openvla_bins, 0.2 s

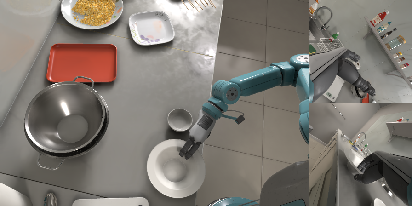R 106 156 892, -37 74 56, -50 35 -79, 12, tips 15 35 125, 21 61 125, 4 62 125. L 109 252 284, -48 -80 37, 87 -49 5, 96, tips 15 12 123, 21 -106 124, 4 -106 125. Camera 886, 7 -46 -88

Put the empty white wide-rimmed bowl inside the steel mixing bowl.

128 128 128 128 128 128 8 129 135 125 127 122 126 128 125 127 128 128 128 128 128 128 255 128 128 128 128 128 128 128 128 128
